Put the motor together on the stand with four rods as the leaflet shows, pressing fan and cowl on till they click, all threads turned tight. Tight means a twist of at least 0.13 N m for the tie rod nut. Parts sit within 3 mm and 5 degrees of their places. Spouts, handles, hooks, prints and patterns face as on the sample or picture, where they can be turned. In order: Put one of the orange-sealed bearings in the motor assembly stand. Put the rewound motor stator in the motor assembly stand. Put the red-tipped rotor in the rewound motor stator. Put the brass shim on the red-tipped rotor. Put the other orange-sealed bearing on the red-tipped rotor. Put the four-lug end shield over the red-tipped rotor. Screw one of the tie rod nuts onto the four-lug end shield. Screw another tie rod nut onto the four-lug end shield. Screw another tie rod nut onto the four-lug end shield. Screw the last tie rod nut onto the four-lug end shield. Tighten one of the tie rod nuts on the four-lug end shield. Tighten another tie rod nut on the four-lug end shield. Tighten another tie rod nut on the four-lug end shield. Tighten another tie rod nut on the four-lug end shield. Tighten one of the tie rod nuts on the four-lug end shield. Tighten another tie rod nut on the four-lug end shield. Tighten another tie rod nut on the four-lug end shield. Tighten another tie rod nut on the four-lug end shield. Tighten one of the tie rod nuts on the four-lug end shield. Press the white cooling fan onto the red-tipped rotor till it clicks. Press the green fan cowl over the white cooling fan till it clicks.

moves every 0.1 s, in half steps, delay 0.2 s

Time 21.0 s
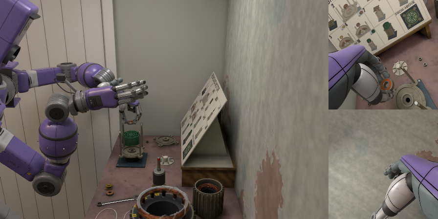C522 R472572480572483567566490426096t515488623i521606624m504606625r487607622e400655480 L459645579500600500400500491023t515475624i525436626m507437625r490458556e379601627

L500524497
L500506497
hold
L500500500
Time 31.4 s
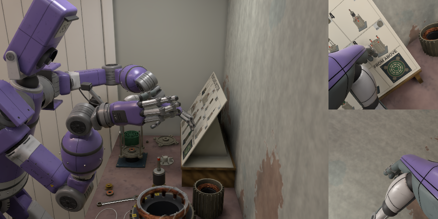C522 R496572445585482550549490413096t515488623i521606624m504606625r487607622e427655461 L505640545500600500401500511096t515532610i521374611m504375613r488374609e437598609

L505422490499504496500t500498502m500501500r500503503
L512414472499504493500t500502498i500502501m500501500r500502501
L523424445496506490500m500501501e529466461
L533448419493508487500t500499500e538474447
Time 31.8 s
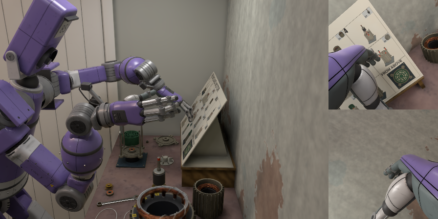C522 R496572445585482550549490413096t515488623i521606624m504606625r487607622e427655461 L506626543502600499401502513096t515523617i521383617m504383619r488382615e437594609

L541474403495508486500t500497502i500499499m500499500
L544490398496510484500t500496502i500501501m500501500
L544496398495510483500t500500501i500500501
L544502398493508484500t500499500i500499499
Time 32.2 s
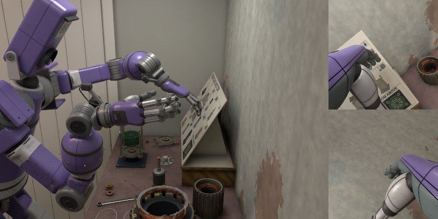C522 R496572445585483550549490413096t515488623i521606624m504606625r487607622e427655461 L514616525511599495402512519096t515523617i521385618m504383619r488384616e445589598

L545510396493508484500t500495502i500501500m500502501e530508422
L544524401495510483500t500499500i500501500m500499500e526514423
L536550413496510484500i500500501m500499500e519530435
L530578433497508489500e513546449
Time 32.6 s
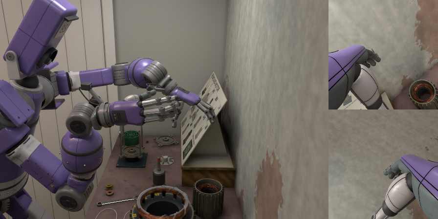C522 R496571445585482550549490413096t515488623i521606624m504606625r487607622e427655461 L524617503521597490406523524096t515520618i521385618m504385620r488384616e453590581

L519594459497508491500e505554473
L508608482500506494500e499560490
L502602496500504497500e496556498
L500588500500504500500e494546500
